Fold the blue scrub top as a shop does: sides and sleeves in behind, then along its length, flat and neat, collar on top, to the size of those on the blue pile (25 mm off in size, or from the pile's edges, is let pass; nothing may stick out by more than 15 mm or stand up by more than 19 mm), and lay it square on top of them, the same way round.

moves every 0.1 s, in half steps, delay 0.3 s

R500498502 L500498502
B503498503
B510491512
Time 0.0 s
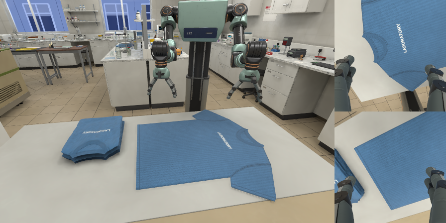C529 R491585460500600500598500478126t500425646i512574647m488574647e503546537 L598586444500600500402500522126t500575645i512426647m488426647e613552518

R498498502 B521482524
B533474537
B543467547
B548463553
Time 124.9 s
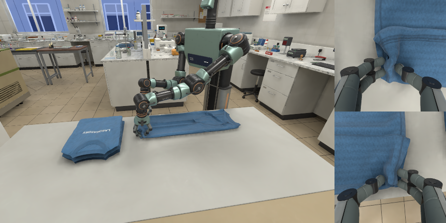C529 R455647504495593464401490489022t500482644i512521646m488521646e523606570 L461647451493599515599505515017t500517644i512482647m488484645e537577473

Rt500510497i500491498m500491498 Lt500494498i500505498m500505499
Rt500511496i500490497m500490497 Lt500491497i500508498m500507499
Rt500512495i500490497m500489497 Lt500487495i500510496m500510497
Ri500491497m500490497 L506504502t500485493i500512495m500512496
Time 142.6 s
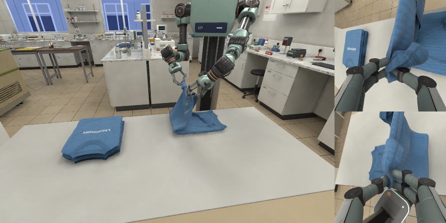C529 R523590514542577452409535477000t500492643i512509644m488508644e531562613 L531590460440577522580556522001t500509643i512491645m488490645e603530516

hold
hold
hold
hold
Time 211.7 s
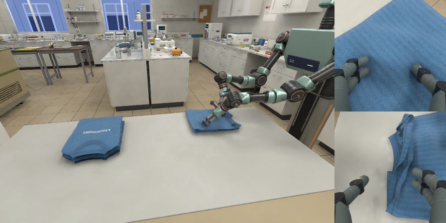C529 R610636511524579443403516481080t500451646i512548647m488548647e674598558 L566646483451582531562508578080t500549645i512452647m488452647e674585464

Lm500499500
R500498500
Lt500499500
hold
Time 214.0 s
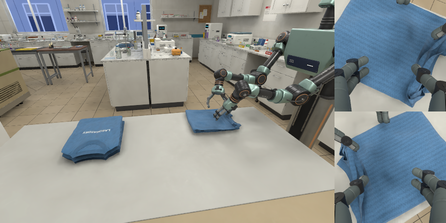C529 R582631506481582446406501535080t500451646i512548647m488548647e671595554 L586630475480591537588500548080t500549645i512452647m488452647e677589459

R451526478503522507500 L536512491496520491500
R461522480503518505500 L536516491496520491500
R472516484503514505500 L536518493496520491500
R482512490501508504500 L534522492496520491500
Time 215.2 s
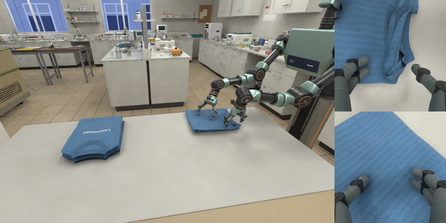C529 R564645499462582457419493558080t500451646i512548647m488548647e662585548 L605641470508594533598487513080t500549645i512452647m488452647e679592457

Rm500501500
hold
L500500500500502500500
hold
L500498500500500500500
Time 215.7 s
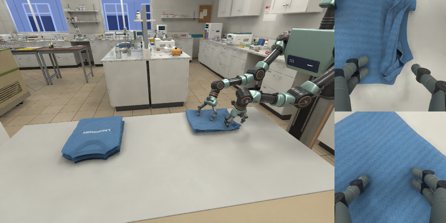C529 R564646499462582457419493558080t500450645i512548647m488548646e661585548 L606642470509594532598486512080t500549645i512452647m488452647e680592457

Rt500501500
L502498500
Rm500500501 L504500501
L506500501
L512498502502500500500
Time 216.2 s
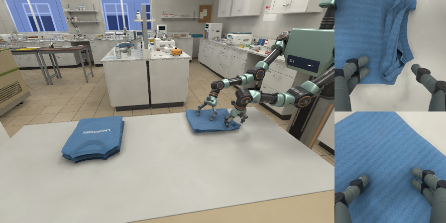C529 R564646499462582457419493558080t500451645i512548647m488548646e661585548 L606642470509594532598486511080t500549645i512452647m488452647e680592457

L516498501
L520500502502500500500
L524500503502500500500
L526498503
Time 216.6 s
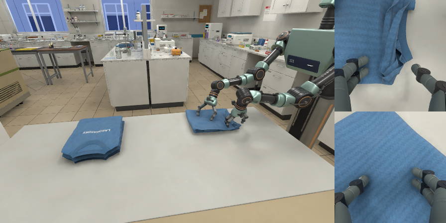C529 R564646499462582457419493558080t500450645i512548647m488548647e661585548 L607642470509594533598486511080t500549645i512452647m488452647e681593458

Rt500502501 L526498503504500499500
L524498505
L526500503
R504508503t500502500 L526500503502500500500
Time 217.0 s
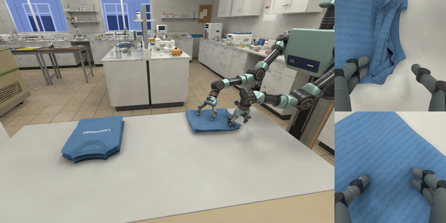C529 R564646499462582457419493558080t500450645i512548647m488548647e661585548 L611642470509594534598487511080t500549645i512452647m488452647e685596458

L526500503504500501500
L526500503
L526500503502500500500m500501499
L524500505502500500500m500502499
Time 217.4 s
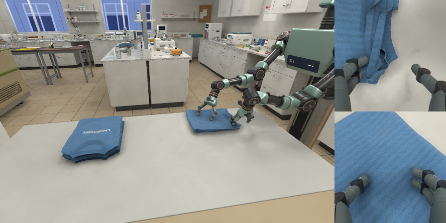C529 R564646499462582457419493558080t500451646i512548647m488548647e661585548 L616642471509593536598486511080t500549645i512452647m488451647e690599459

Rm500500499 L520500504
L516500503502500498500
L512500502
hold
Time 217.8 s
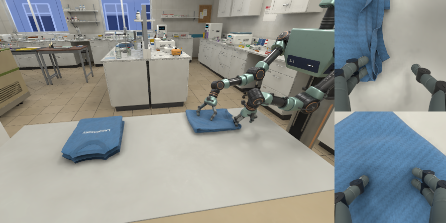C529 R564646499462582457419493558080t500451646i512548647m488548647e661585548 L621642472508592538599487511080t500549645i512452647m488451646e694602459

Rm500500501 Lm500502501
hold
hold
hold
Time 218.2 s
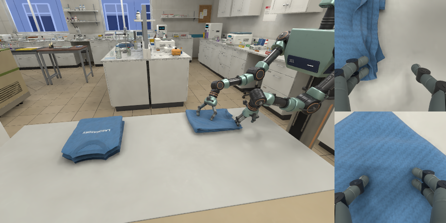C529 R564646498462582457419493558080t500451646i512548647m488548646e661585548 L624642472508592539599487511080t500549645i512452647m488452646e696603459

hold
hold
hold
L500500500
Rm500499501
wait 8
Rt500503500
Lm500500499
Rm500500499
hold
Rt500502500
Lm500500501
Rm500500501
hold
Rm500499501
L502500502m500501500
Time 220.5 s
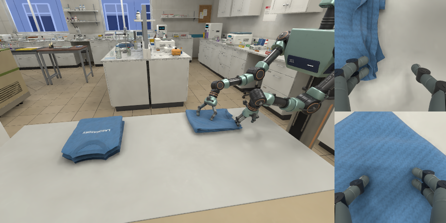C529 R564646498462582457419493558080t500451645i512548647m488548646e661585548 L624642472508592539598486511080t500549645i512452647m488451647e696602459

L502504502502500500500
L504506501
L506508501502498502500m500501500
L506510501
L506510501502500502500
L506508501m500502500
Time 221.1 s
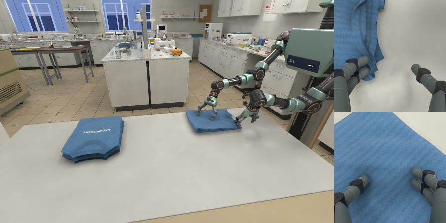C529 R564646499462582457419493558080t500451645i512548647m488548646e661585548 L624643472508592539599487511080t500549645i512452647m488452647e697603459

L508506502
L510504502m500503501
L514504503
Rt500501501 L514502503m500504501
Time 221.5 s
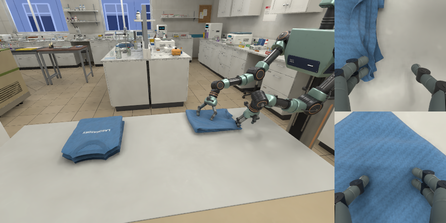C529 R564646499462582457419493558080t500451645i512548647m488548646e661585548 L625644472505591540599489511081t500549645i512452647m488450646e699604459

Rm500499501 L514502503t500501500m500505501
L512498502m500506501
L504490503502500498500m500504500
Rt500502500 L496482501504500499500
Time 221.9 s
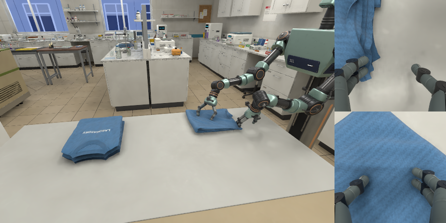C529 R564646499462582457419493558080t500451646i512548647m488548647e661585548 L627644473505592540599489511080t500549645i512452647m488451647e701605459

L485470501506500499500m500501500
L481462502508500500500m500498500
L477458504510498500500
L472460507512498500500
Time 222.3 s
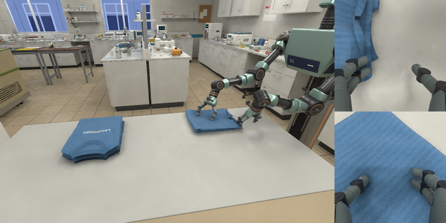C529 R564645499462582457419493558080t500451646i512548647m488548647e661585548 L627642473506591542599488511079t500549646i512452647m488455647e701605459

L472466509512500500500
Rm500500499 L471472511512500500500m500499500
L473484513510500500500
L471492515512500500500
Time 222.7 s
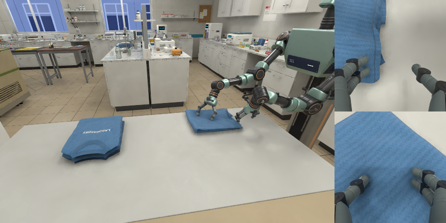C529 R564645499462582457419493558080t500451646i512548647m488548647e661585548 L622634474506587549599487511080t500549646i512452647m488453647e696602456

L470502519512500500500
Rt500502500m500500501 L470512521512498500500
L469520524512498500500
Rt500501499 L471528525512500500500
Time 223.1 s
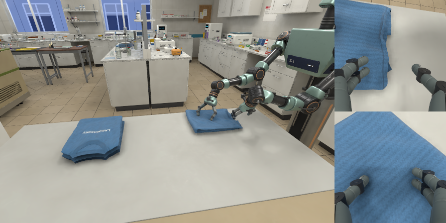C529 R564646499462582457419493558080t500451646i512548647m488548646e661585548 L616631477506583555599486509080t500549646i512452647m488453647e690599454

L473532523510500502500
L477534522508500502500
L482526517506498501500
L489518512504498501500
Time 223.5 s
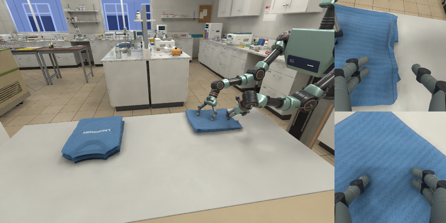C529 R564646499462582457419493558080t500451645i512548647m488548647e661585548 L610636482506578562599485508080t500549646i512452647m488453647e685596454

Rt500502501 L499508506
L506502503
L514500503
L520500504
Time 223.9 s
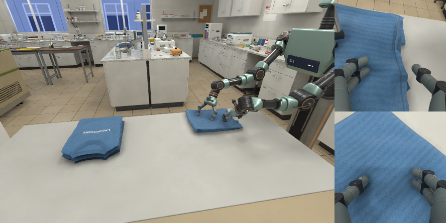C529 R564646499462582457419492558080t500451645i512548647m488548647e661585548 L606641485505575565599485509080t500549646i512452647m488453647e682594454

Rm500499500 L524502505
L524502505
L524500505
L526500505
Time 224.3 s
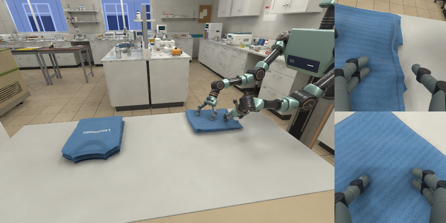C529 R564646499462582457419493558080t500451645i512548647m488548647e661585548 L609641485505576565599486509080t500549646i512452647m488452647e685596455

L525502507
L523502507
L523500507
L524500505
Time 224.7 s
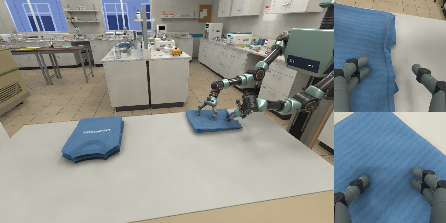C529 R564646499462582457419493558080t500451645i512548647m488548646e661585548 L614641486505576565599486509080t500549646i512452647m488452647e689599456

Rt500502501 L524500505
L522502504m500500499
L515502505
L509502504
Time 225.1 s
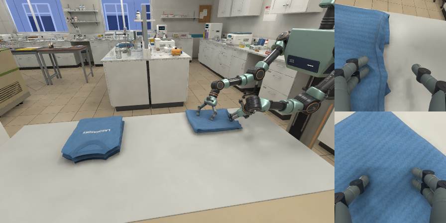C529 R564646499462582457419493558080t500451645i512548647m488548646e661585548 L618642487505576565599486509081t500549646i512452647m488452647e694601458

Rm500499501 L506502501m500502500
L506504501
Rt500502500 L506504501
L506506501
